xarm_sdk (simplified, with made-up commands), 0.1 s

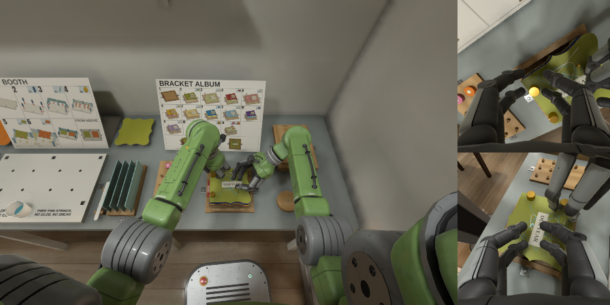R 421 -75 78, -17 68 -71, 97 25 1, 20, tips 19 -18 147, 18 18 147, -18 18 147, -18 -18 147. L 484 11 72, 10 -9 -99, -62 -79 1, 28, tips 18 22 146, 18 -22 147, -18 -22 147, -18 22 146. Base. Head -5 57. Camera 101 -6 776, 54 -5 -84, -9 -100 0
right.set_servo_cartesian([420.9, -74.8, 77.7, 179.4, -44.9, 105.0])
right.set_gripper_position(132)
right.move_thumb(18.5, -17.7, 146.7)
right.move_index(18.4, 17.9, 146.6)
right.move_middle(-18.4, 18.1, 146.8)
right.move_ring(-18.4, -18.5, 146.7)
left.set_servo_cartesian([483.8, 11.4, 71.7, 179.6, -7.9, -38.2])
left.set_gripper_position(189)
left.move_thumb(18.4, 22.3, 146.4)
left.move_index(18.4, -21.8, 146.5)
left.move_middle(-18.4, -22.3, 146.6)
left.move_ring(-18.4, 22.2, 146.5)
base.move(0.0, 0.0, 0.0)
head.move(-5.1, 56.9)

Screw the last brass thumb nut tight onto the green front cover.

right.set_servo_cartesian([418.3, -74.9, 71.6, 179.9, -44.9, 104.8])
right.set_gripper_position(134)
right.move_thumb(18.5, -17.7, 146.6)
right.move_index(18.4, 18.4, 146.3)
right.move_middle(-18.4, 18.5, 147.4)
right.move_ring(-18.4, -22.3, 147.7)
left.set_servo_cartesian([486.8, 18.9, 70.1, 179.6, -7.8, -10.2])
left.set_gripper_position(166)
left.move_thumb(18.4, 20.3, 146.4)
left.move_index(18.4, -18.8, 146.5)
left.move_middle(-18.4, -19.3, 146.6)
left.move_ring(-18.4, 19.2, 146.5)
base.move(-0.1, -0.1, 0.0)
